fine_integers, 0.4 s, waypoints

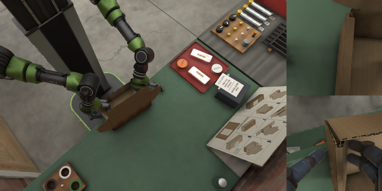R 321 -94 32, 20 20 -96, 11 97 22, 33, tips 0 -23 146, 12 28 146, -12 26 146. L 411 120 11, 47 -4 -88, -13 -99 -2, 126, tips 0 85 139, 12 -84 141, -12 -84 141. Base. Camera 702 -137 989, -30 24 -92, 69 72 -4
32079,-9363,3177,1896,29332,3192,3256,0,-2267,14566,1152,2797,14621,-1151,2600,14649,41084,11990,1134,30302,-2127,7635,12610,0,8509,13934,1152,-8368,14078,-1151,-8433,14054,0,0,0

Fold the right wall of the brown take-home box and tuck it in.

32150,-9508,2599,1856,29300,2909,2596,0,-1481,14565,1152,2890,14670,-1151,2663,14695,40898,12074,588,30348,-2153,7560,12610,0,8331,14073,1152,-8405,14059,-1152,-8135,14253,2,4,1
